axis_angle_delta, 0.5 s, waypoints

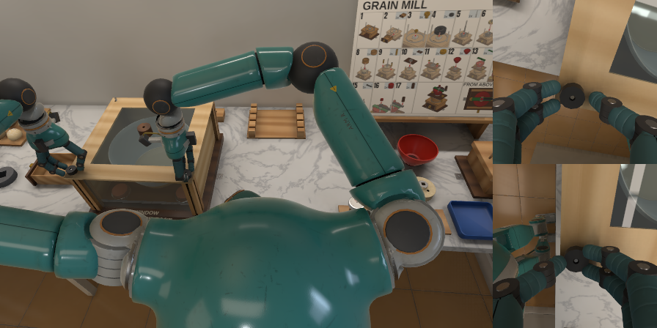R 294 179 1067, 0 1 -100, 100 1 0, 16, tips 0 -18 144, 12 16 146, -12 15 146. L 332 496 1067, 0 -1 -100, 9 -100 1, 30, tips 0 24 145, 12 -23 146, -12 -23 147. Base. Camera -220 -8 1667, 66 4 -75, -1 -100 -6

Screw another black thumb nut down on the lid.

right position: 0.0 0.0 0.0; rotation: -0.31 0.03 -0.95 0.1; gripper: 2.8; thumb: 0.0 -0.7 0.0; index: 0.0 0.7 0.0; middle: 0.0 0.7 0.0
left position: 0.0 0.0 0.0; gripper: 3.0; thumb: 0.0 0.0 0.0; index: 0.0 0.0 0.0; middle: 0.0 0.0 0.0
base: 0.0 0.0 0.0
